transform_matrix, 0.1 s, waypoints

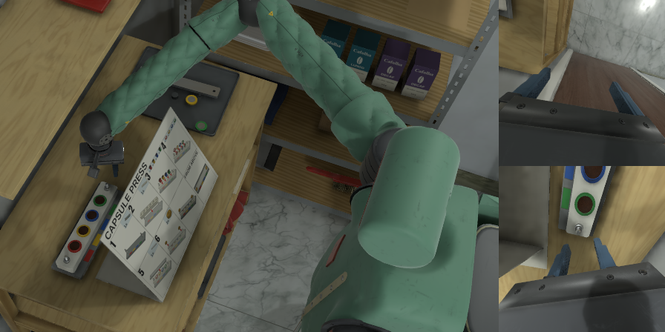R 784 -276 93, 0 0 -100, 92 40 0, 44. L 887 232 208, 0 0 -100, 0 100 0, 110. Base. Camera 287 568 1635, 7 -54 -84, -96 -27 10
right matrix: -0.399 0.917 0.000 0.784 0.917 0.399 0.004 -0.276 0.003 0.002 -1.000 0.093; gripper: 0.044
left matrix: -1.000 0.000 -0.002 0.887 0.000 1.000 0.002 0.232 0.002 0.002 -1.000 0.208; gripper: 0.110
base: 0.000 0.000 0.000

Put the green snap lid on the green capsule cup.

right matrix: -0.398 0.917 0.000 0.782 0.917 0.398 0.001 -0.325 0.001 0.001 -1.000 0.095
left matrix: -1.000 0.000 -0.001 0.887 0.000 1.000 0.001 0.232 0.001 0.001 -1.000 0.208
base: 0.000 -0.001 0.000
